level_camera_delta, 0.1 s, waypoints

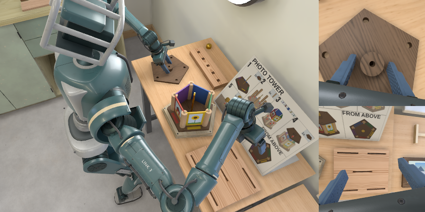R 299 783 380, 37 93 -1, 58 -24 -78, 96. L 42 1024 942, 45 89 -8, -19 1 -98, 59. Base. Camera 1052, -1 83 56, 100 1 0

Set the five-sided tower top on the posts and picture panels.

R499501501500500500500 L501500500501499500500 B500500500
